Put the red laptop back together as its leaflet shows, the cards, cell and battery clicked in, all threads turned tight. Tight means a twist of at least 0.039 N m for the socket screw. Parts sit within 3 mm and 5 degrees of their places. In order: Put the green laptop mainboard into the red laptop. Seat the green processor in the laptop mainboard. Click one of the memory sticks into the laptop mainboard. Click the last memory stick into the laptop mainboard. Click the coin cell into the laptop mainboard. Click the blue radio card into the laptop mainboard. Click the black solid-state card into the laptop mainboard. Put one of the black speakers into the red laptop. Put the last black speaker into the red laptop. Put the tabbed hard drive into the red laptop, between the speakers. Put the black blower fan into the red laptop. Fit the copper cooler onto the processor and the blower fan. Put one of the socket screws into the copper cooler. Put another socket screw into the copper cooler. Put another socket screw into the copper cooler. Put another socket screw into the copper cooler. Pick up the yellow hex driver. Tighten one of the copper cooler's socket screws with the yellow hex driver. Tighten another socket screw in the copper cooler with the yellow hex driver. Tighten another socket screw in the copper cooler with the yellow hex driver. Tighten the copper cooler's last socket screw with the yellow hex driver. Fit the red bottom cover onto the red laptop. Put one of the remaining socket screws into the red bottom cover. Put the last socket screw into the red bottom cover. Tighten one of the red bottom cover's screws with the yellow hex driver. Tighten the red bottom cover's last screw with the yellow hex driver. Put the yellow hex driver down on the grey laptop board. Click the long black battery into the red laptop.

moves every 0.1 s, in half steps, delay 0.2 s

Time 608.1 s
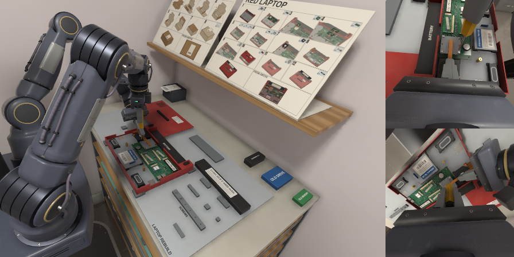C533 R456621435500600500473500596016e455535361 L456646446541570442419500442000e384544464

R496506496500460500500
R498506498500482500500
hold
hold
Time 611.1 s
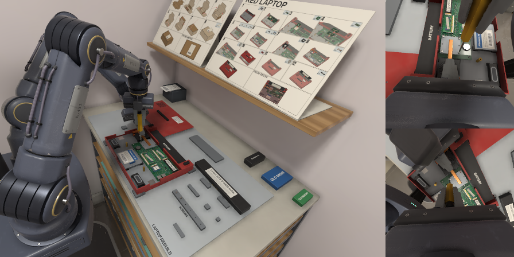C533 R456624436500600500599500486016e439532367 L456646446542570442419500442000e384544464

R500502496500626500500
R500502496500624500500
R500502496500626500500e451506518
R500502496500626500500
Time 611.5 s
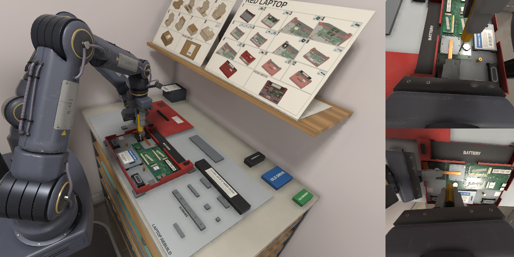C533 R456624435500600500552500414016e431531369 L456646446542570442419500442000e384544464

R500502496500626500500
R499502494500626500500
R499502494500626500500
R498502496500624498500
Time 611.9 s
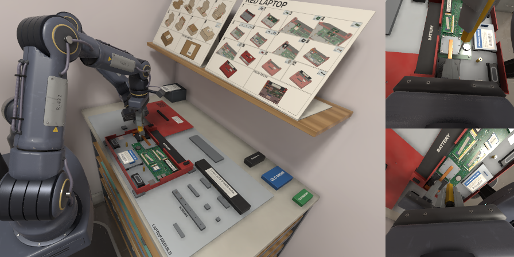C533 R456624435499600500465500406016e422533372 L456646446542570442419500442000e384544464

R498502496498628500500
R498502496498626500500e448524526
R498502496500624500500
R496502496500626498500
